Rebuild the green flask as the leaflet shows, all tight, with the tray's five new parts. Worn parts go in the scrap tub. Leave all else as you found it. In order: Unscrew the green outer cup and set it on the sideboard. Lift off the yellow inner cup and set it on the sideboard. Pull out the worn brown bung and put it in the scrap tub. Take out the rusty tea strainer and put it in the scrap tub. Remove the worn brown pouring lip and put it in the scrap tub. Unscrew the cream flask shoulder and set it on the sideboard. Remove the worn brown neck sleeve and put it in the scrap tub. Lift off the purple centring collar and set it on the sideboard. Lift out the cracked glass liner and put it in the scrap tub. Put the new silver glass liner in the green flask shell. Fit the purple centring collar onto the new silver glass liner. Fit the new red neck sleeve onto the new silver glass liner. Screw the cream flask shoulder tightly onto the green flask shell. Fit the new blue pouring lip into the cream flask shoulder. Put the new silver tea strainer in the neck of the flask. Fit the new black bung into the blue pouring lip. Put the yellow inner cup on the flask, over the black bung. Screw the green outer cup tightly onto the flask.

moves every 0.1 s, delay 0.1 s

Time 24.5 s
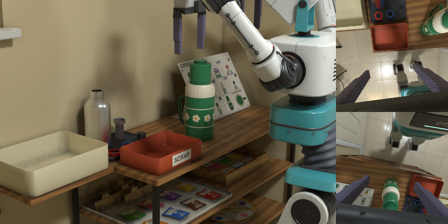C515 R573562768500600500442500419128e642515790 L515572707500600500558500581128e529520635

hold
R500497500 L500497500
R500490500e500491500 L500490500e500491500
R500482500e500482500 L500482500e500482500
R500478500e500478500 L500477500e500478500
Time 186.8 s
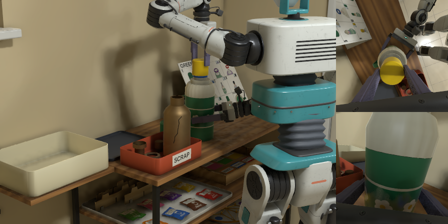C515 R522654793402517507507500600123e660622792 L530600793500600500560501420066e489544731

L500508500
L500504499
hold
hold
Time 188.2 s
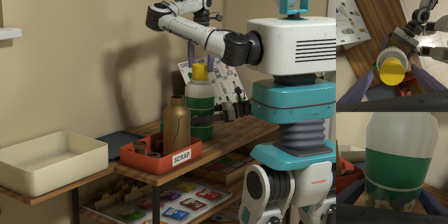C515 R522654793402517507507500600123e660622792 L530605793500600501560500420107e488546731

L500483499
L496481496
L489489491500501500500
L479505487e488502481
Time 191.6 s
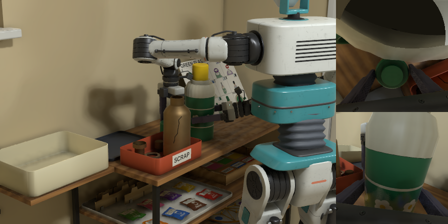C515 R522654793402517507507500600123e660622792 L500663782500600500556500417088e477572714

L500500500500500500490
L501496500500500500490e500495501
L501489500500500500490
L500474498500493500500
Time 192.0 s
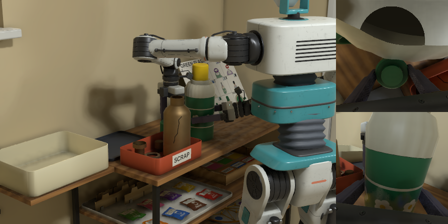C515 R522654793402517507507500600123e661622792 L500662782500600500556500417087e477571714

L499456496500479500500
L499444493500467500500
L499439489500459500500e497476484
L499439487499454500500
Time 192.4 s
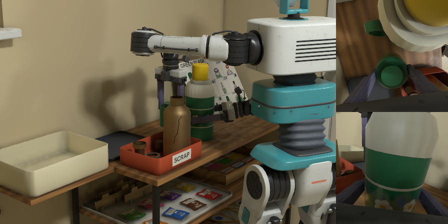C515 R522654793402517507507500600123e661623792 L499642780500600501582501442087e475565710

L501441486499452499500
L504444487499451499500
L505447489499451500500
L508448491499451500500e504477499
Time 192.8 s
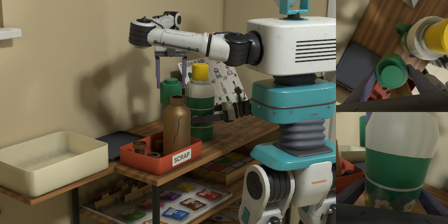C515 R522654793402517507507500600123e660622792 L500614774500600501598500520087e475555703

L512448493499451500500
L516449496499451500500
L520451501500451500500
L526454508500451500500e514470517
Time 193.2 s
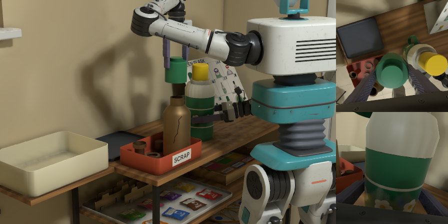C515 R522654793402517507507500600123e660622792 L507592772500600500559500581087e478544706

L533458515500451500500
L539468526500452500500
L542481536500454500500
L536497539500461499500
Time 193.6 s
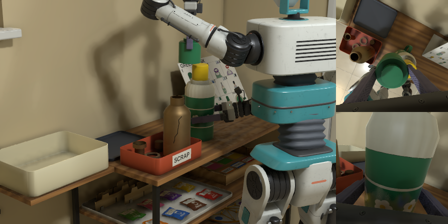C515 R522654793402517507507500600123e660622792 L520579781499600499500501600087e485534715

L525512534501470500500e520492527
L513526522502481500500e509501515
L504536510502492500500e497510505
L500539502501498499500
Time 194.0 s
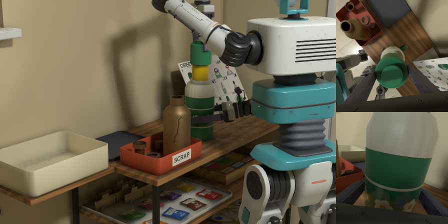C515 R522654793402517507507500600123e660622792 L530586793499600499462500592087e494529728

L499536500
L500526499
L500512499
hold
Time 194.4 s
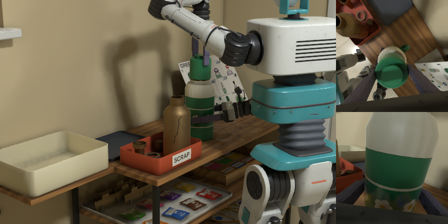C515 R522654793402517507507500600123e660622792 L530599793500600500461500592087e491536729

hold
L501500500
L501501500
L500504499
L500505499
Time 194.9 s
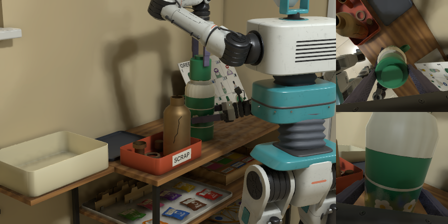C515 R522654793402517507507500600123e660622792 L530599793500600500461500592087e491536729

L500504499
L500501500
hold
hold
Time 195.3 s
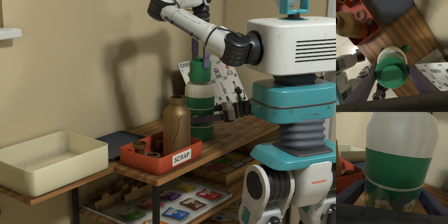C515 R522654793402517507507500600123e661622792 L530601793500600500461500592087e491537729

L501503499
L501506499500503500500
L500505500500515500500
L500503500500529500500
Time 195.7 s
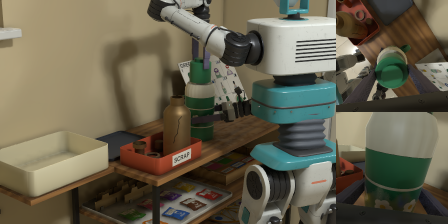C515 R522654793402517507507500600123e660622792 L530602793500600500463500593087e490537729

L500503500500542500500e499505502
L500503500500550500500
L500503500500554500500
L500503500500555500500
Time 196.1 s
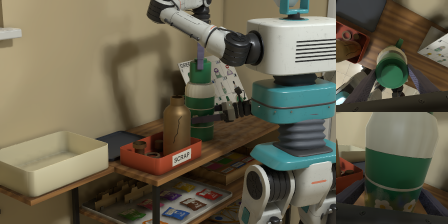C515 R522654793402517507507500600123e660623792 L530602793500600500519500598087e490539729

L500503500500555500500e498507502
L500503500500555500500
L500503500500555500500
L500502500500555500500e499507502
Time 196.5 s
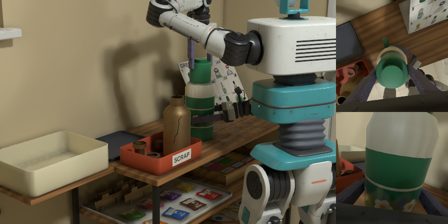C515 R522654793402517507507500600123e661623792 L530602793500600500590500544087e489544731

L500502500500555500500
L500502500500556500500
L500502501500556500500e499506502
L500501501500555500500
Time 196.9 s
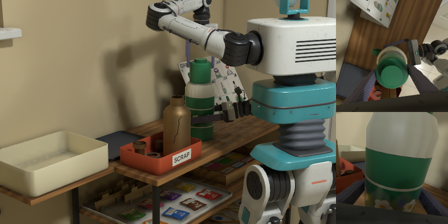C515 R522654793402517507507500600123e660622792 L530603793500600500596500474087e488546731

L500501500500555500500
L500501500500555500500e499506501
L500501500500555500500
L500500500500554500500
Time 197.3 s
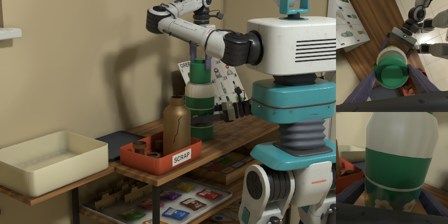C515 R522654793402517507507500600123e660622792 L530603793500600500546500411087e488548732

L500500500500554500500e499505501
L500500500500555500500
L501500500500555500500
L501500500500554500500e500504501
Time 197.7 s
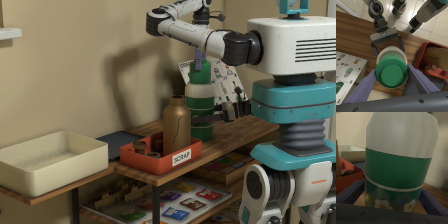C515 R522654793402517507507500600123e661623792 L530603793500600500456500410087e488552733

L500500500500554500500
L500501500500554500500
L500501500500554500500e499504500
L501501499500553500500
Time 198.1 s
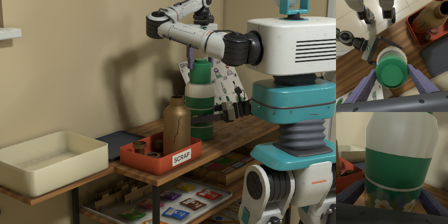C515 R522654793402517507507500600123e661622792 L530603793500600500405500470087e488554734

L500500499500546500500
L500500500499537500500
L500500500499521500500
hold
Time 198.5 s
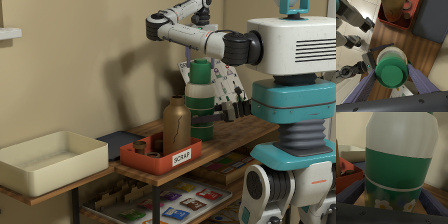C515 R522654793402517507507500600123e660622792 L530603793500600500404500528087e488555734

hold
L500501499500501500514
hold
hold
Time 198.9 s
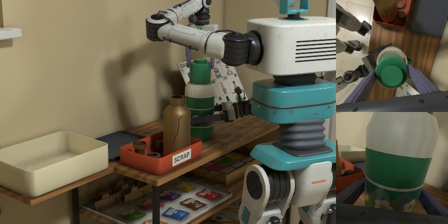C515 R522654793402517507507500600123e660622792 L530603793500600501406500535087e487556734

hold
L501499500500497500500
L501499500500484500500e501495500
L500500500500469500500
